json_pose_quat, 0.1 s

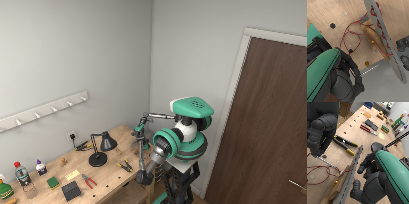R 459 33 154, -17 9 -98, 1 100 9, 7, tips 17 31 106, 18 62 108, 7 43 74, -10 40 66, -21 39 60. L 350 26 158, 17 -91 -37, 0 -37 93, 0, tips 18 -38 107, 19 -51 108, 7 -45 62, -10 -44 56, -22 -42 50. Base. Camera -566 968 1406, 58 -62 -52, -72 -70 3
{"right": {"position": [0.459, 0.033, 0.154], "rotation": [0.087, 0.000, -0.995, -0.043], "gripper": 0.007, "thumb": [0.017, 0.031, 0.106], "index": [0.018, 0.062, 0.108], "middle": [0.007, 0.043, 0.074], "ring": [-0.010, 0.040, 0.066], "little": [-0.021, 0.039, 0.060]}, "left": {"position": [0.350, 0.026, 0.158], "rotation": [0.558, 0.825, 0.048, 0.069], "gripper": 0.000, "thumb": [0.018, -0.038, 0.107], "index": [0.019, -0.051, 0.108], "middle": [0.007, -0.045, 0.062], "ring": [-0.010, -0.044, 0.056], "little": [-0.022, -0.042, 0.050]}, "base": [0.000, 0.000, 0.000]}

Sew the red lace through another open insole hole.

{"left": {"position": [0.351, 0.026, 0.158], "thumb": [0.020, -0.046, 0.103], "index": [0.021, -0.043, 0.102], "middle": [0.006, -0.045, 0.062], "ring": [-0.010, -0.043, 0.056]}}
